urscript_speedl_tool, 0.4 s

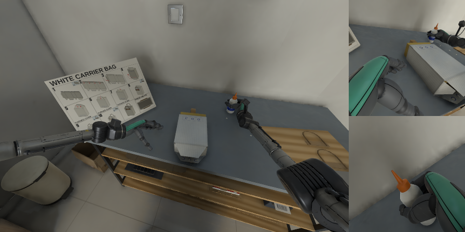R 324 474 638, -51 32 80, 81 -13 57, 4, tips 15 33 123, 21 55 125, 4 49 123, -12 54 122, -28 88 110. L -84 472 373, 76 62 -20, -32 9 -94, 96, tips 15 12 123, 21 -106 124, 4 -106 125, -12 -107 121, -28 -104 102. Base. Head 0 34. Camera 527, 0 68 73, 100 0 0

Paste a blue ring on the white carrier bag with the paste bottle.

speedl(in_tool([0.047, -0.020, -0.031, -0.01, -0.02, -0.16]), a=5) # right
rq_move(255) # right
set_thumb([0.000, 0.000, 0.000]) # right
set_index([0.000, 0.000, 0.000]) # right
set_middle([0.000, 0.000, 0.000]) # right
set_ring([0.000, 0.000, 0.000]) # right
set_little([0.001, 0.005, -0.001]) # right
speedl(in_tool([0.000, 0.000, 0.000, 0.00, 0.00, 0.00]), a=5) # left
rq_move(0) # left
set_thumb([0.000, 0.000, 0.000]) # left
set_index([0.000, 0.000, 0.000]) # left
set_middle([0.000, 0.000, 0.000]) # left
set_ring([0.000, 0.000, 0.000]) # left
set_little([0.000, 0.000, 0.000]) # left
set_base([0.000, 0.000, 0.000])
set_head([0.00, 0.00])
